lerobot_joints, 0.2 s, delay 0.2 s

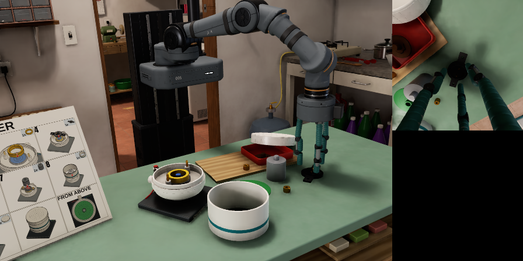R joints 9 -29 69 58 -16 62 2, 670 146 38, 0 0 -100, -2 100 0, 58. Torso joints 861. Camera 1381 -588 499, -84 43 -33, 47 88 -6
{"j1.pos": 9.0, "j2.pos": -29.3, "j3.pos": 69.3, "j4.pos": 58.3, "j5.pos": -16.4, "j6.pos": 61.7, "j7.pos": 2.5, "grip.pos": 45, "t1.pos": 860.7}

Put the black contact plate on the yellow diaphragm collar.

{"j1.pos": 9.0, "j2.pos": -29.4, "j3.pos": 71.2, "j4.pos": 58.0, "j5.pos": -15.5, "j6.pos": 59.2, "j7.pos": 2.9, "grip.pos": 27, "t1.pos": 860.7}
